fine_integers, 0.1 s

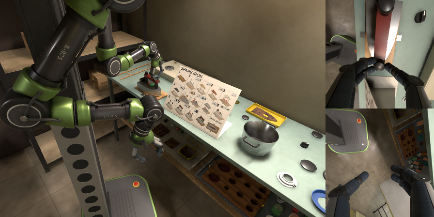R 161 -217 152, 31 1 -95, 95 4 31, 49, tips 0 -34 146, 12 32 147, -12 32 147. L 389 452 146, 0 0 -100, 91 41 0, 19, tips 0 19 145, 12 -16 147, -12 -17 147. Base. Camera 13 -731 775, 28 76 -59, 95 -31 4
16062,-21695,15197,20132,20946,3286,4927,0,-3392,14581,1151,3245,14669,-1151,3246,14669,38889,45161,14567,-17012,-26378,-9,1853,0,1922,14491,1152,-1567,14667,-1151,-1715,14695,0,0,0

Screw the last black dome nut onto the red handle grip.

16093,-21694,15193,20124,20945,3262,4953,0,-3419,14585,1152,3282,14674,-1152,3282,14674,39005,45155,14537,-22890,-21481,-14,75,0,722,14091,1151,-667,14267,-1151,-792,14328,-1,14,-2
